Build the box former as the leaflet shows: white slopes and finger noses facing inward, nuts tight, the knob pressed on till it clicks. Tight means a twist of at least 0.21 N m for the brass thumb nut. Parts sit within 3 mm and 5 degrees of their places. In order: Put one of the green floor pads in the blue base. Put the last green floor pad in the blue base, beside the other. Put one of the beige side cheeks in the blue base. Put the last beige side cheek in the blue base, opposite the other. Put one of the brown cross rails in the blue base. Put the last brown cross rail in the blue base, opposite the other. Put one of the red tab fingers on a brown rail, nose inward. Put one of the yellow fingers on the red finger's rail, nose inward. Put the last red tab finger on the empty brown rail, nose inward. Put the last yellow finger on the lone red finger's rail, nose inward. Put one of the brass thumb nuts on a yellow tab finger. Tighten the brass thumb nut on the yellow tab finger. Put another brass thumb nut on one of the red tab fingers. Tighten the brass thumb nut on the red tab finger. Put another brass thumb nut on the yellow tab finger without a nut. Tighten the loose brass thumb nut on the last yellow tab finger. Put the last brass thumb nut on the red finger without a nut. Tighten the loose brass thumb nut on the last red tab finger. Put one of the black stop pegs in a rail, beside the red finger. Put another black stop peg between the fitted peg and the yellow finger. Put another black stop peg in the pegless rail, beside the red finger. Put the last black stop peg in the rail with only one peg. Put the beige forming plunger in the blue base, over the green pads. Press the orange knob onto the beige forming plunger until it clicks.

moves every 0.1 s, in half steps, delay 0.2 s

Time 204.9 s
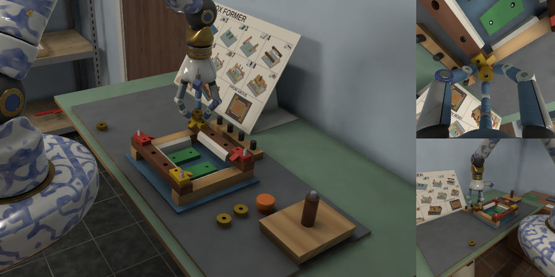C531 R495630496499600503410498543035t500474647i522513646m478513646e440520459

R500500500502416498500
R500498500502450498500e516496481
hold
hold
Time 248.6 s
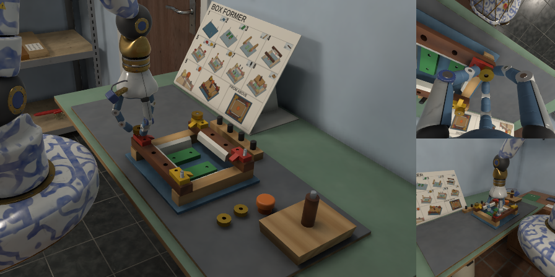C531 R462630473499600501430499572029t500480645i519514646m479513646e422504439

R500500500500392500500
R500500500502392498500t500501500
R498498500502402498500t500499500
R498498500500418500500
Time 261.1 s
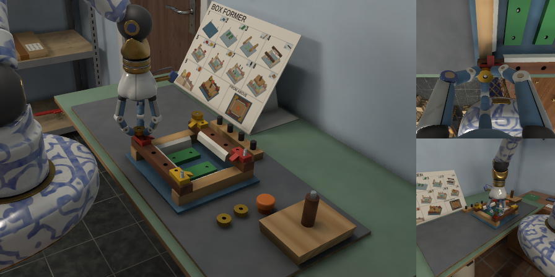C531 R462631474499600501494501400022t500481647i516509645m482509646e397520467

R498500496498610500500i481494490m521488488
R498500496498608500500
R498500498498606502500
R498500498498598502500
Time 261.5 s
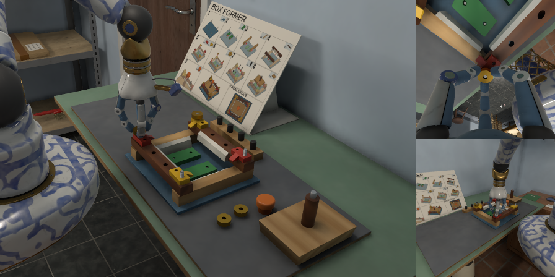C531 R462631473499600501417500445022t500481646i515510645m481509647e390531476

R498498498498584500500
R498498498498550500500
hold
Ri482493491m522489488
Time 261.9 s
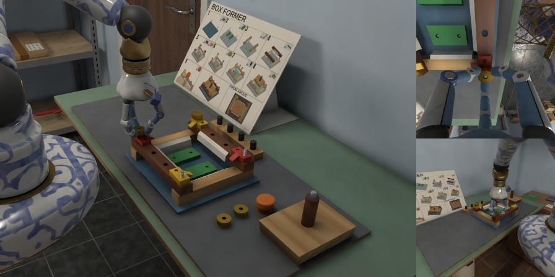C531 R461631473499600501400499500022t500482646i515510645m481509647e387538480

R500498500500500500500
hold
Rt500512495i486494493m517491492
Rt500504499i495498498m506497498
R500500498500492500500t500499500i501500500m499500500e500504502
R500500500500464500500t500499500i501501500
R500500500500432500500t500498500i502501500m499501500
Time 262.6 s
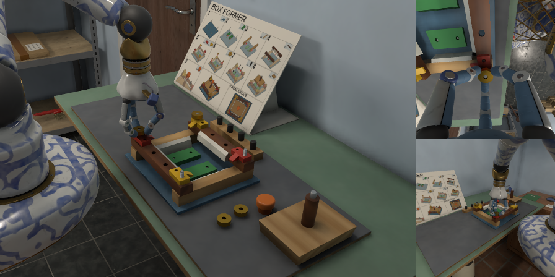C531 R462631473499600501400499500024t500481647i516510646m481510647e387538480

R500500500500408500500t500498499m499501499
R498500498500394500500t500497499i503502499m498502499e516462475
R498498498502392500500t500497499m498502499
R500500500502390500500t500498500i502501500m499501500
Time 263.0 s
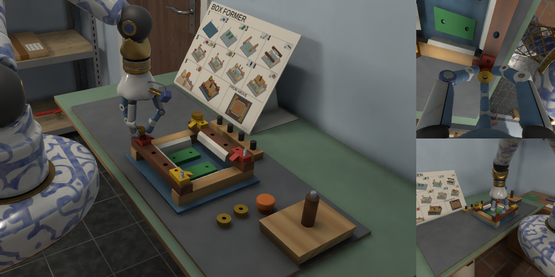C531 R462631473499600501410499457028t500478647i517511646m478510647e389533477

R500500500502390500500e525460470
R500498500502390500500t500501500
R500498500500392500500t500500501
R502500500502392498500t500499500i501500500m501501500
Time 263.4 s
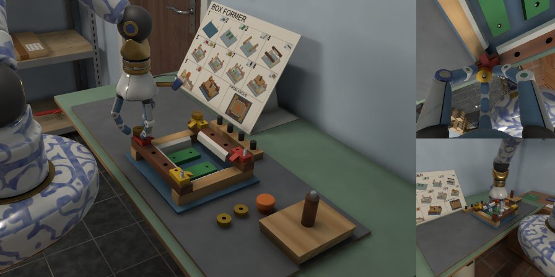C531 R461631473498600501480500402033t500476646i520513646m477512646e396522469

R500500500502390500500e531466463
R500498500502390500500
R500498500502390500500i501500501
R500500500502392500500
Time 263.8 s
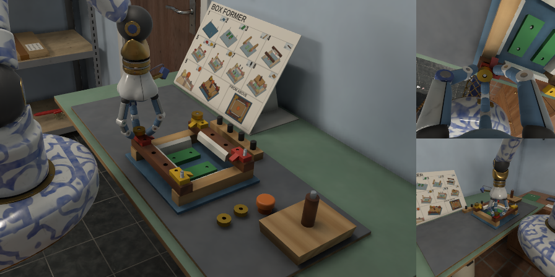C531 R461631473498600500559501419034t500475646i521513646m478513647e403514461

R500500500502392500500e529480470
R500498500502390498500
R500498502502392498500
R502500500500390500500
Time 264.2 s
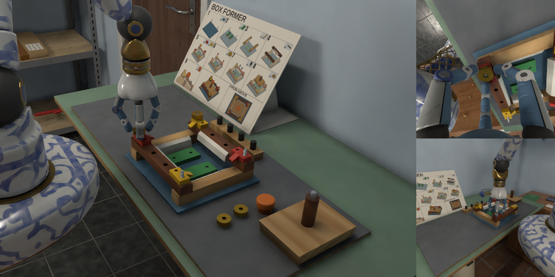C531 R461631473498600501598502478035t500475646i522513647m478513647e408510455

R502500500500392500500
R500500502502392500500e520492480
R500498500502390500500
R500500500500390500500
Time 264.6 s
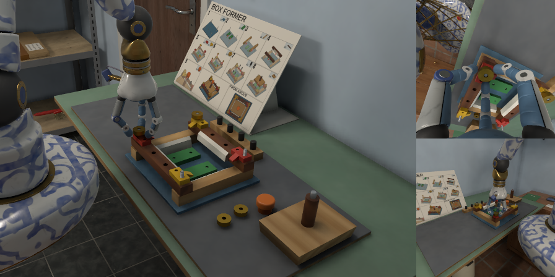C531 R462631473499600501583501556035t500475646i522513647m478513647e415507448

R500500500500392500500
R500500500500392500500
R500498500502390498500
R500498500502392498500e511496487
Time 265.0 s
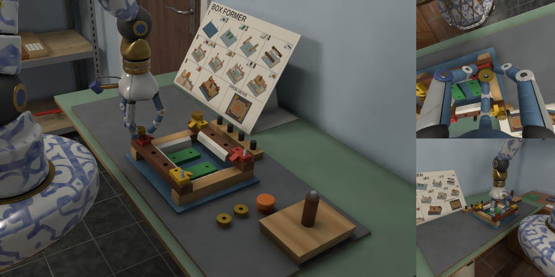C531 R461631473499600500515500599035t500475646i522513647m478513647e419506444

R500500500500392500500
R500500500500390500500
R500498500502390500500
R500498500502392500500
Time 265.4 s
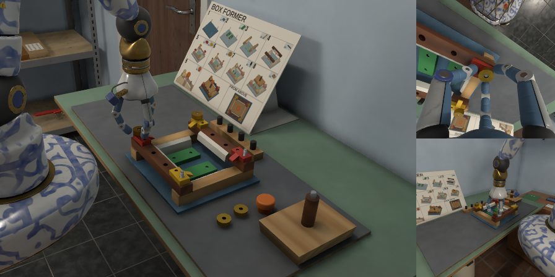C531 R461631473499600500429499571035t500475646i522513647m478513647e423505440

R500500500500392498500
R500500500500394498500
R500500500500402500500e505500494
R500500500502418500500
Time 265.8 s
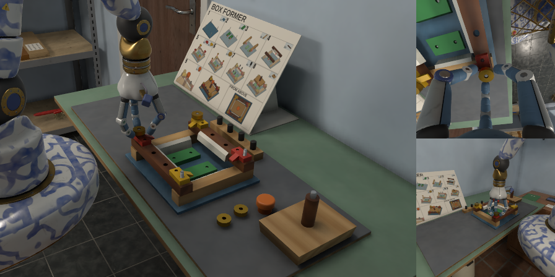C531 R462631473499600501400499506035t500475646i522513647m478513647e425504438

R500500500502452500500
R500498498500484500500
hold
hold
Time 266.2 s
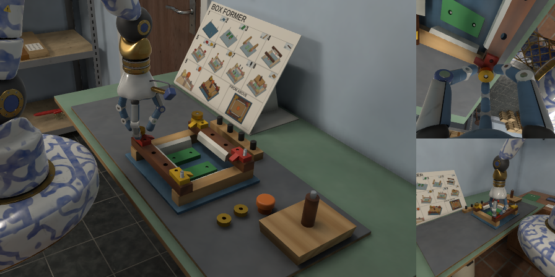C531 R462631473499600501414499450035t500475646i522513647m478513647e426504437

Rt500502501i497498500m502499500
R500498500500502500500t500504501i495497500m504498500
R500498500500504500500t500504500m504498500
R500500500500508500500t500506500i495497500m504498500
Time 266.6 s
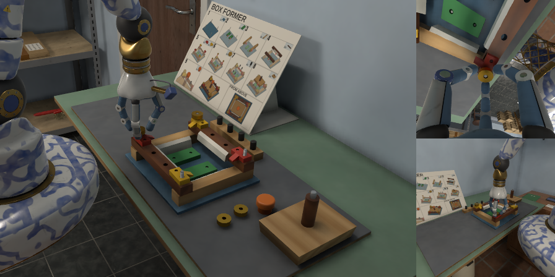C531 R461631473499600501413499450033t500476647i520512647m478512647e426504437

R500500500500536500500t500506500i499500500m501500500
R500500500500568500500t500503500
R500500500500592500500t500505497i490495495m508494496
R500500500498604502500t500511494i482490491m516489492
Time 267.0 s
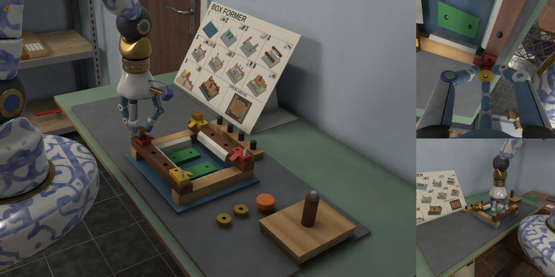C531 R461631473499600501405499468026t500481648i518511648m481512647e426504437

R500500500498608502500t500516491i477487486m521488488e486502517
R500500500500610500500m520490489
R500500500500608500500
R500498500498610502500i478488488m518491490
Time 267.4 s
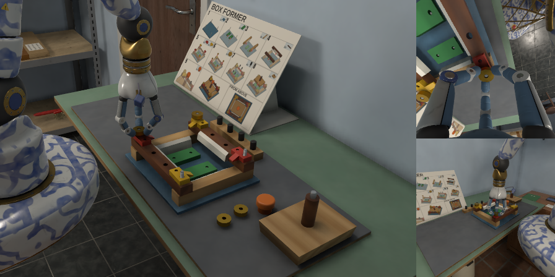C531 R461631473499600501415499552022t500482646i517509647m483510646e423505440

R500498500498608502500
R500500500500608500500e481502514
R500500500500610500500
R500498500498610500500
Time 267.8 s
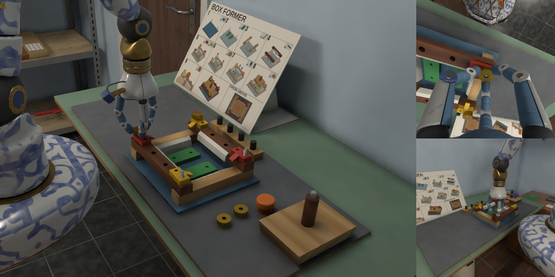C531 R461631473498600501470499595022t500482646i518509647m484510646e421505442

R500500500498610500500
R500500500498610500500
R500500500498610502500e476508524
R500500500500610500500
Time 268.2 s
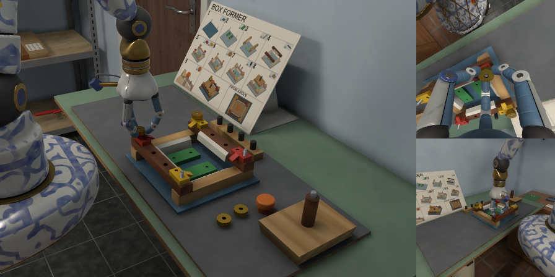C531 R461631473499600500559500581022t500481646i518509647m484510646e417506446

R502500500500608500500
R502500498498608500500i477489487m518492491e473514530
R502500500498608500500
R500500500498610500500
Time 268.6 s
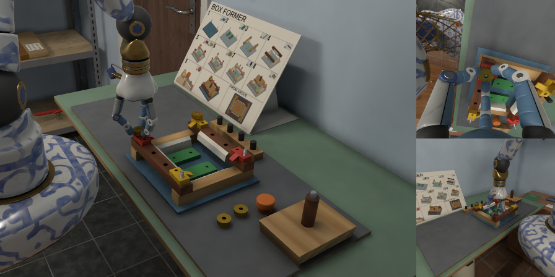C531 R461631473498600501598501522022t500481646i518509647m484509645e413508450

R502500498498610500500e467522537
R502500498498610500500
R502500498498610500500
R502500496500610500500e466532539
